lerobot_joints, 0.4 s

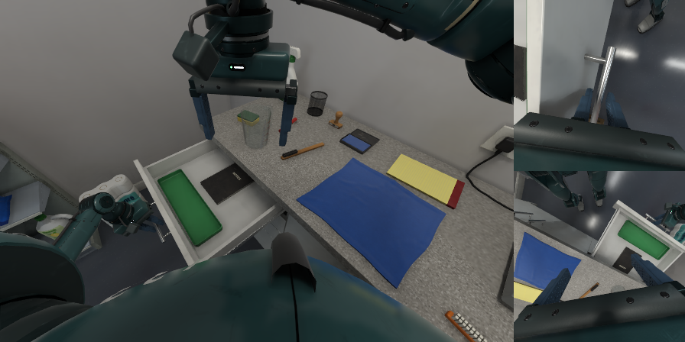R joints 109 3 -77 92 -70 103 -87, 347 63 488, 0 0 -100, 0 100 0, 110. L joints -10 36 12 87 59 -77 31, 356 417 33, 20 -33 -92, -68 63 -37, 25. Torso joints 503. Base. Head 8 48. Camera 107 11 669, 66 9 -74, 14 -99 0
{"right_j1.pos": 108.6, "right_j2.pos": 3.4, "right_j3.pos": -76.5, "right_j4.pos": 91.9, "right_j5.pos": -70.5, "right_j6.pos": 103.2, "right_j7.pos": -87.0, "right_grip.pos": 100, "left_j1.pos": -10.1, "left_j2.pos": 36.3, "left_j3.pos": 11.5, "left_j4.pos": 86.8, "left_j5.pos": 59.3, "left_j6.pos": -77.3, "left_j7.pos": 31.5, "left_grip.pos": 23, "t1.pos": 502.7, "forward.pos": 0.0, "left.pos": 0.0, "turn_left.pos": 0.0, "pan.pos": 8.0, "tilt.pos": 48.0}

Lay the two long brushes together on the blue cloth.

{"right_j1.pos": 108.6, "right_j2.pos": 3.4, "right_j3.pos": -76.5, "right_j4.pos": 91.9, "right_j5.pos": -70.4, "right_j6.pos": 103.2, "right_j7.pos": -87.0, "right_grip.pos": 100, "left_j1.pos": -10.8, "left_j2.pos": 36.8, "left_j3.pos": 12.3, "left_j4.pos": 88.3, "left_j5.pos": 59.8, "left_j6.pos": -78.1, "left_j7.pos": 32.2, "left_grip.pos": 25, "t1.pos": 502.7, "forward.pos": 0.1, "left.pos": 0.0, "turn_left.pos": 0.0, "pan.pos": 8.1, "tilt.pos": 48.0}
